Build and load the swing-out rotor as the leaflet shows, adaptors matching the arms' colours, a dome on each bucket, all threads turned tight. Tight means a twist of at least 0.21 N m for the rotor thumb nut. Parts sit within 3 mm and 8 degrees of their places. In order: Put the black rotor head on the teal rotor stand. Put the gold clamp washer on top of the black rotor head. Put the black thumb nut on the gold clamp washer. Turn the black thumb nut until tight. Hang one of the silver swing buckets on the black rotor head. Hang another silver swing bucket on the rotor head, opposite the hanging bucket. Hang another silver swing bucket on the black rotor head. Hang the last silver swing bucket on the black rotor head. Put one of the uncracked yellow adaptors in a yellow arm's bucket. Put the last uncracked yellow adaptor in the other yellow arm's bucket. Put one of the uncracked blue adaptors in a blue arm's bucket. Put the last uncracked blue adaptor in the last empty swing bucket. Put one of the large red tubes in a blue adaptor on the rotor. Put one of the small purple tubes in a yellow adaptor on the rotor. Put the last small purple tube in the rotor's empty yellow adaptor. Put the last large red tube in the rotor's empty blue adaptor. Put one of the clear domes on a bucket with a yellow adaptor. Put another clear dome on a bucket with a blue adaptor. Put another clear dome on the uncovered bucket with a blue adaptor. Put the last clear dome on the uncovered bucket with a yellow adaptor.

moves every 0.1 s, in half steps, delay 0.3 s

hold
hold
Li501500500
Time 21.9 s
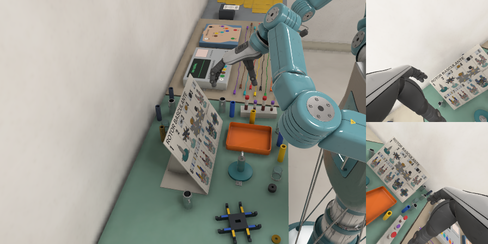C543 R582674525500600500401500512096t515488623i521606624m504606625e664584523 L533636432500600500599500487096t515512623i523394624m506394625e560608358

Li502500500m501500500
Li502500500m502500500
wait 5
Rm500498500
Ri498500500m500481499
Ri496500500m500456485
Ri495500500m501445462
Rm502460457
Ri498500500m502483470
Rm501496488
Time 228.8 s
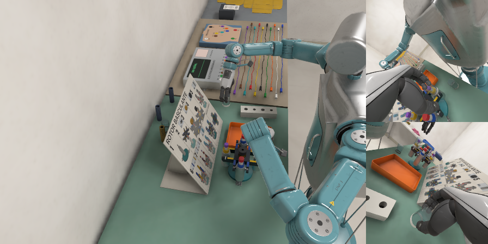C543 R545731532498600498451497413030t515524624i524569625m507569625e624692574 L560702419500600502456502410043t515482625i524425625m507424626e567671332

R506450400498518498500
R504450402498518500500
R506450402498516500500
R506450402498516500500
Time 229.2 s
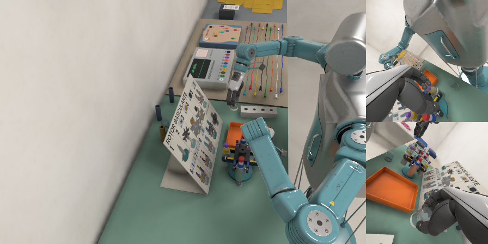C543 R549721512498600498440497420030t515524624i524569625m507569625e619690573 L560702419500600502455502410043t515482625i524425625m507424626e567671332

R506450402498518500500
R508452402500518500500
R510456400500518500500
R510462398500518500500
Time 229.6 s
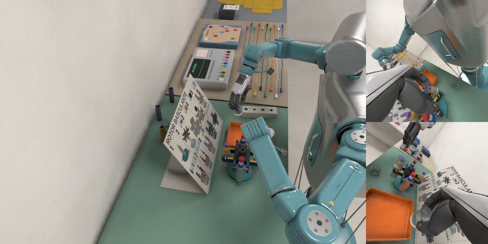C543 R551711492497600497431496428030t515524624i524569625m507569625e605689565 L560702419500600502455502410043t515482625i524425625m507424626e567671332

R506472398498518500500
R500482400498518500500
R491496418500514500500
R486506440500510500500
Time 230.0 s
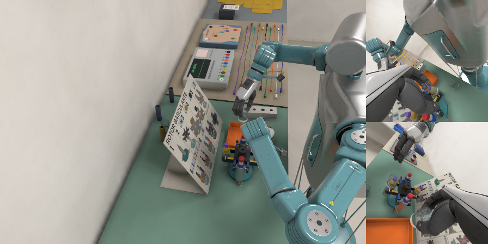C543 R553703471497600498422497437030t515524624i524569625m507569625e587684550 L560702419500600502455502410043t515482625i524425626m507424626e567671332

R491508468
hold
hold
hold
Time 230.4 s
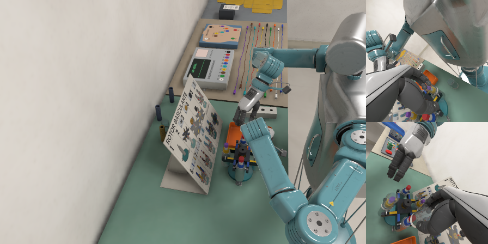C543 R551702455498600498417497445030t515524624i524569625m507569625e580683537 L560702419500600502455502410043t515482625i524425625m507424626e567671332

hold
R498500500500502500500
Re498492502
R500500500
hold
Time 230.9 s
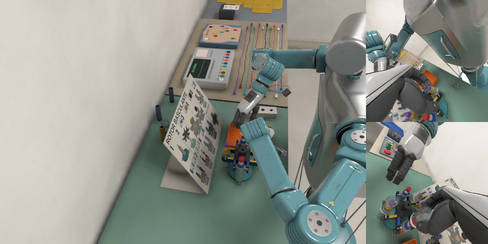C543 R551702455497600498417496445030t515524624i524569625m507569625e580683537 L560702419500600502456502410043t515482625i524425626m507424626e567671332

hold
R500506502502500500500
R500516504504500502500
R500530502
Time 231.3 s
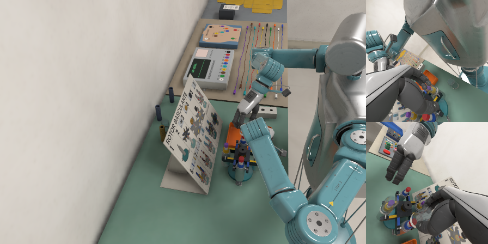C543 R551702455497600498416496446030t515524624i524569625m507569625e579682537 L560702419500600502455502410043t515482625i524425626m507424626e567671332

R500540500
R500546500
R500546500
R500534500
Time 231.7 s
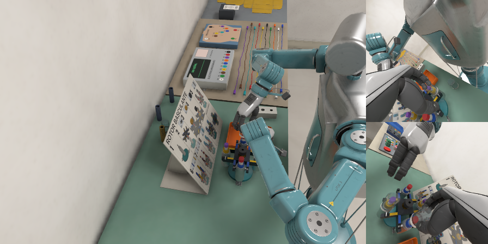C543 R551708455496600500416497446030t515524624i524569625m507569625e580685538 L560702419500600502456502410043t515482625i524425625m507424626e567671332

R500520500
R500510500
R500506500
R500504500
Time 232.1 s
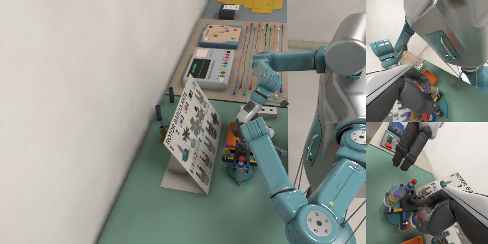C543 R551715455496600500416497446030t515524624i524569625m507569625e582690538 L560702419500600502456502410043t515482625i524425625m507424626e567671332

hold
hold
hold
hold
